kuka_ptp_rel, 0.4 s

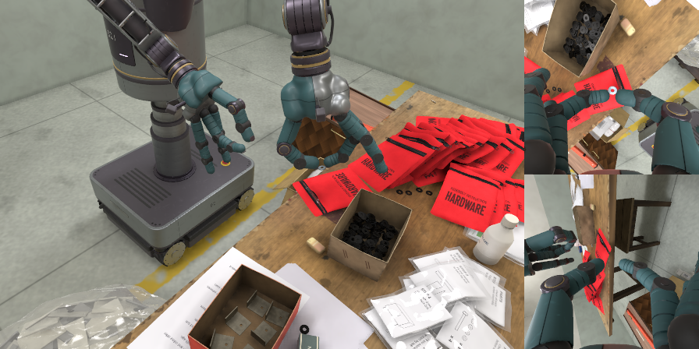R joints -36 94 23 108 -19 -45 135, 194 610 89, -3 88 -47, 2 -47 -88, 29, tips 0 -30 232, 37 164 207, 0 28 235, -37 164 206. L joints 65 28 -13 113 -46 4 100, 178 861 127, 1 30 -95, 64 -73 -23, 10, tips 0 22 208, 37 -131 229, 0 -16 211, -37 -137 227. Torso joints 187. Camera 826 1182 691, -60 -47 -65, -65 76 5

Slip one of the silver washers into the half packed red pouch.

R: PTP_REL {A1 0.07, A2 -0.08, A3 0.06, A4 0.18, A5 0.19, A6 -0.06, A7 -0.02}
R: GRIP(29.4)
L: PTP_REL {A1 6.19, A2 0.47, A3 6.13, A4 -1.76, A5 15.48, A6 3.47, A7 9.69}
L: GRIP(0.0)
